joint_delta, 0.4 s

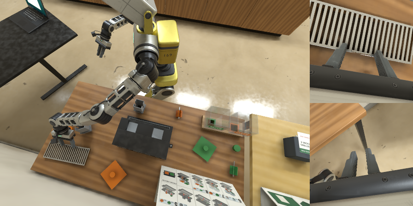R joints 14 53 -30 132 49 -60 8, 402 -139 117, 50 50 -71, 71 -71 0, 20. L joints 74 40 -96 48 -124 70 -83, 579 487 36, 13 53 -84, 97 -24 0, 63. Torso joints 368. Base. Camera 40 619 933, -2 -38 -92, -100 7 -1

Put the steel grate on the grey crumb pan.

L501500500500500500499465 B500500500
